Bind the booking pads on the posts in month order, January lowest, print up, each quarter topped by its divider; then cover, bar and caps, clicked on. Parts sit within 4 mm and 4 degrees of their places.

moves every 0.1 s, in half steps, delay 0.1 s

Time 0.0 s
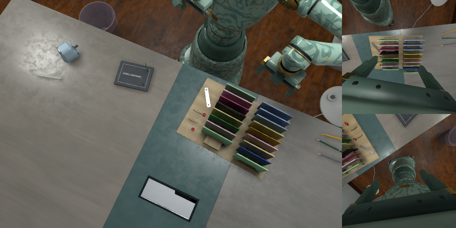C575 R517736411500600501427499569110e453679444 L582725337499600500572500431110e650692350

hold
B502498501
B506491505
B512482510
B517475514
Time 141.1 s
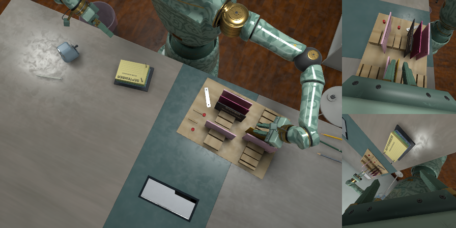C575 R427759409558577475454557568110e380745488 L581783309446578531550501586019e621736364

hold
hold
L500520500e500508498
L500542502e502508500
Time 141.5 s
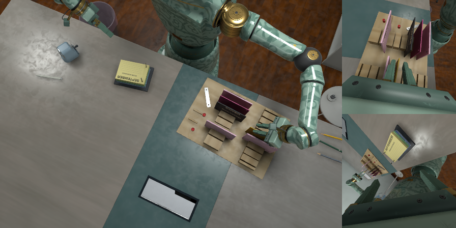C575 R427759409558577475454557568110e380745487 L581785309446579531550500586019e621737364

L500544500498500500500e502506500
L500532500
L500520502
L500512500
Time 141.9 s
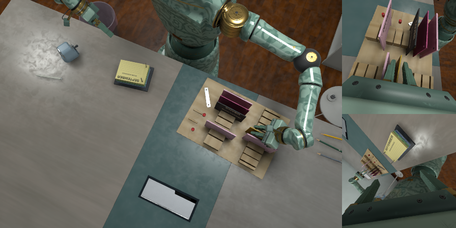C575 R427759409558577475454557568110e380745487 L581792309446579530550501586019e621738364

hold
hold
L500498502500500500480
hold
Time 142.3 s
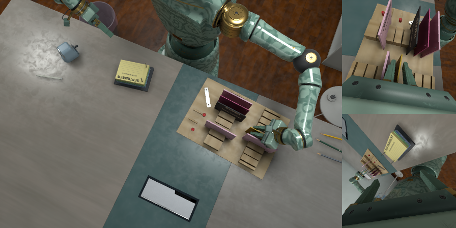C575 R427759409558577475454557568110e380745487 L581793309447579530550501586008e621738364

hold
hold
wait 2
L500466500
L500432500
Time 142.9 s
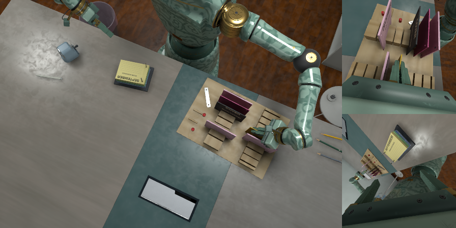C575 R427759409558577475454557568110e380745487 L581792309447579530550501586003e621738364

L500408502
L497396503502500500500
L481396510507498497500
L458410521513498497500
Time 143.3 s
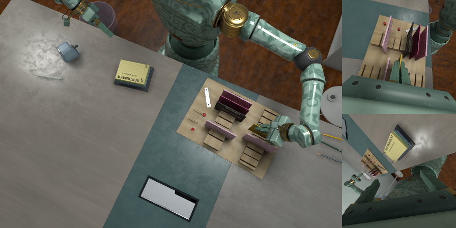C575 R427759409558577475454557568110e380745487 L580772310447579530550500587003e621736364

L428438535522500495500
L407468546527500492500
L398492550529498490500
L397502552531496491500
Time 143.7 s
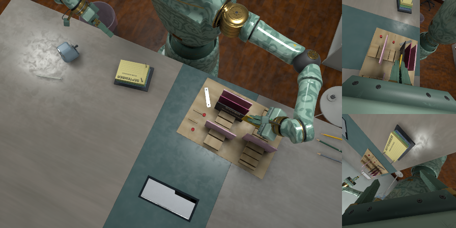C575 R427759409558577475454557568110e380745487 L564761318451577542549484586003e617735359

L397508552530496493500
L397512552530498493500
L397514552531498491500e464500461
L398512550529496490500e461496458
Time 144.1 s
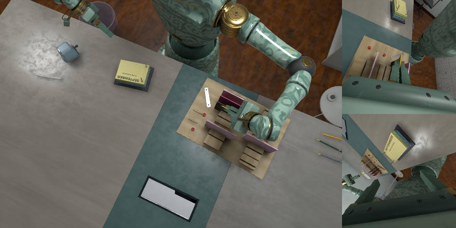C575 R427759409558577475454557568110e380745488 L543763329456569558545462581003e611736352

L397510552529496492500
L395512551530496493500
L396512550531496491500
L398512550529496490500
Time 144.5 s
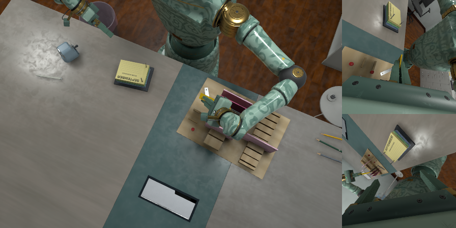C575 R427759409558577475454557568110e380745488 L521765339459558571540442571003e600737342

L398512550529496490500
L396510550531496491500e427516462
L394510549531496491500e420518465
L396510550529496492500e419524471
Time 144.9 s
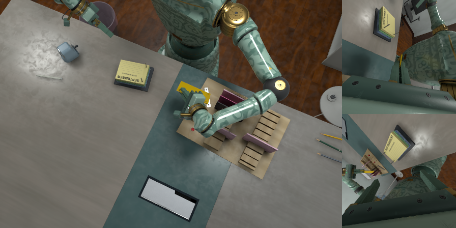C575 R427759409558577475454557568110e380745488 L496768351462542582533423555003e583741334

L396512550529496490500
L396512548529494490500
L396510548529494490500
L396510548529496490500
